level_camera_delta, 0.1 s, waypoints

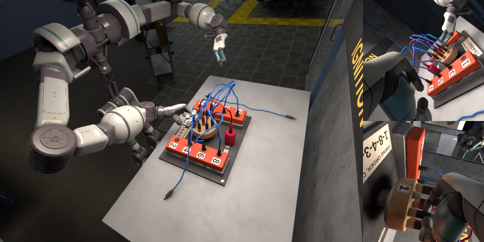R -21 671 649, 75 36 -55, 62 -11 77, 0, tips 20 46 131, 27 73 135, 9 56 79. L 177 566 1005, 25 90 -37, 29 29 91, 6, tips 24 -39 133, 26 -77 135, 9 -54 93. Base. Camera 807, -10 70 70, 99 14 0

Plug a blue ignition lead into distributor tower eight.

R499504497499500500501t508525483i506472481m500500499 L502500499500501500499t500500500i500500500m500500500 B500500500
